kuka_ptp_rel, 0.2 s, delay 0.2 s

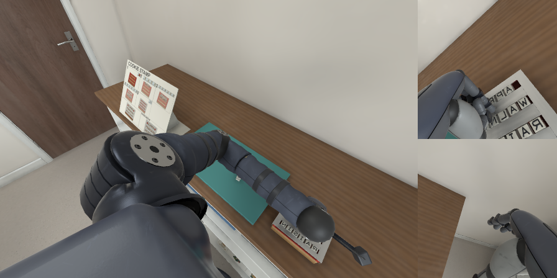R joints 114 52 -75 114 84 -97 61, 486 -198 471, 0 0 -100, 100 0 0, 96, tips 15 -12 123, 21 106 124, 4 106 125, -13 107 122, -28 104 102. L joints 48 27 -81 115 14 -98 93, 456 67 56, 0 0 -100, -97 -25 0, 0, tips 21 -44 80, 17 -48 125, 6 -43 75, -10 -40 66, -22 -39 60. Torso joints 821. Base. Head 59 47. Camera 91 69 652, 35 58 -73, 85 -52 0

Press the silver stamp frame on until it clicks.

R: PTP_REL {A1 -0.10, A2 0.06, A3 -0.04, A4 -0.20, A5 -0.06, A6 0.12, A7 -0.23}
L: PTP_REL {A1 -0.57, A2 -0.21, A3 -0.33, A4 -1.14, A5 -0.67, A6 1.02, A7 0.07}
L: SET_index({index_x 0.3, index_y 0.9, index_z -0.3})
